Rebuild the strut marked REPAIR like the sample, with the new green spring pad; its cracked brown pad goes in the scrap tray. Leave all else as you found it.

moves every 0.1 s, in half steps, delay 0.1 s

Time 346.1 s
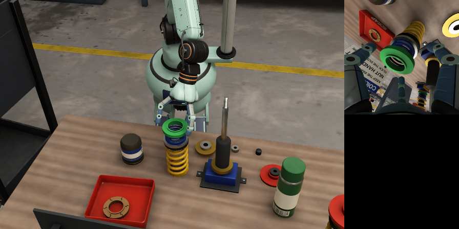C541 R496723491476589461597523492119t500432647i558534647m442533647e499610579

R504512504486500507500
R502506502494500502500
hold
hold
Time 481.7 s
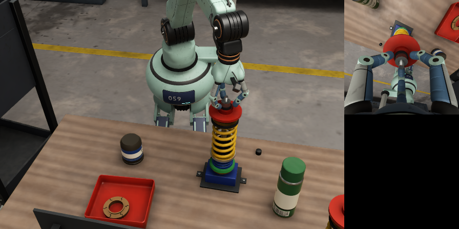C541 R533687475500600500403500525041t500472647i525515646m475514646e508621558

R500500500500394498500
R500500500500392500500
R500500500500394500500
R500500500500394498500
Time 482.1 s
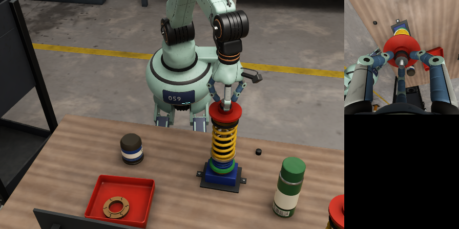C541 R533687475500600500416500446041t500472647i525515646m475514646e508621558

R500500500500394498500
R500500500500392500500
R500500500500394500500
R500500500500394500500
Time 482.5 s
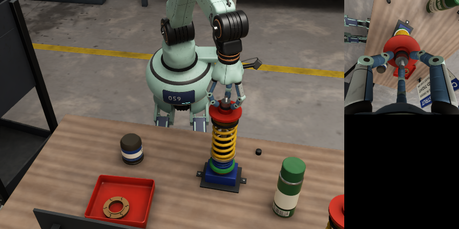C541 R533687475500600500491500400041t500472647i525515646m475514646e508620558

R500500500500392500500
R500500500500394500500
R500500500500394500500
R500500500502394500500
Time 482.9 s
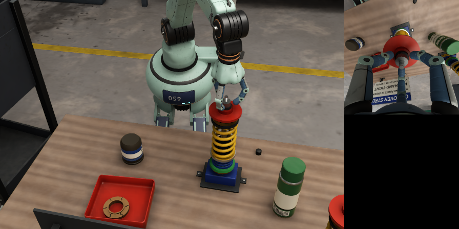C541 R533687475500600499566500425041t500472647i525515646m475514646e508620559

R500500500502394500500
R500500500500392498500
R500500500500394498500
R500500500500394500500
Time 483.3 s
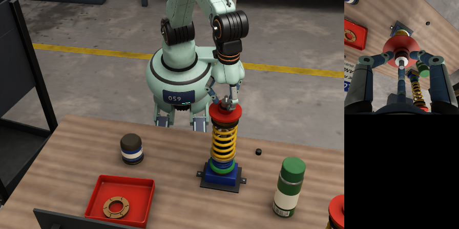C541 R533687475500600500600500497041t500472647i525515646m475514646e508621558

R500500500500394500500
R500500500500392500500
R500500500500392498500t500502500i499499500m502499500
R500500500500394498500t500508497i492495497m509495497
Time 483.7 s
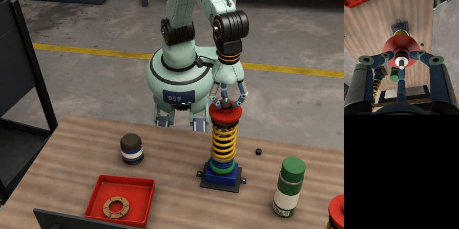C541 R533687475500600500577500563041t500472647i525515646m475514646e508621558

R500500500500394500500t500505500i497498501m504498501
R500500500500392500500t500504501i498498501m503499501
R500500500500414500500t500502501i499499501m502499501
R500500500500456500500t500504500i496498500m504498500
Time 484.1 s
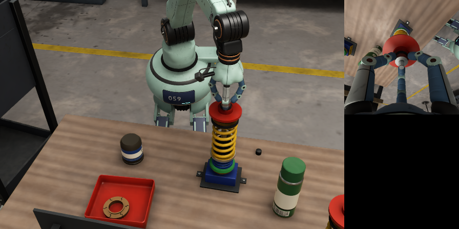C541 R533687475500600500509500600031t500478647i521512646m480512647e508621558

Rt500506500i496498500m504497500
Rt500501500i496498500m500500499
Rt500504498i497498498m505497498
R500502500500522500500t500511494i488493493m514492492
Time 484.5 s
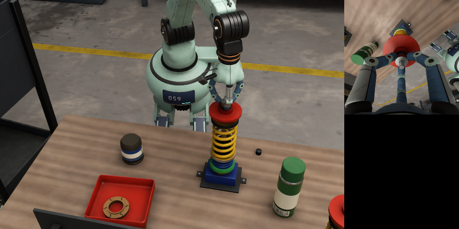C541 R533687475500600500498500600027t500479648i518511647m481511647e508621558

R500502500500564500500t500515493i484490491m519489490
R500500500500594500500i484491492m517490491
R500498500500604500500t500514493i483492491m517489490
R500500500500606500500t500516492i480491489m518487489
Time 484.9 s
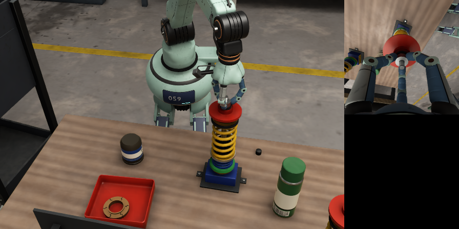C541 R533687475500600500548500588023t500481646i518509646m484511646e508621558

R498500502500608502500t500515493i480492490m516487490
R500498502500608502500t500513494i482494492m513487492
R500498500500608500500t500514494i481496491m514485491
R500498500500606500500t500516493i478496490m515482490
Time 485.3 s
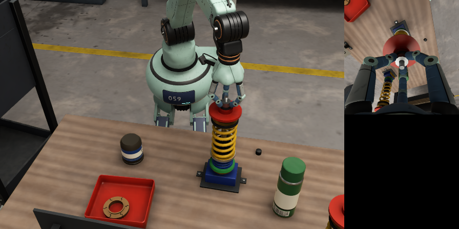C541 R533687475500600500599500516023t500481646i520505645m487514645e508621558

R500500502500608502500t500518492i474496488m516480488
R500500498500462500500t500517491i475499488m514476487
R500500496t500517491i475503489m512472487
hold
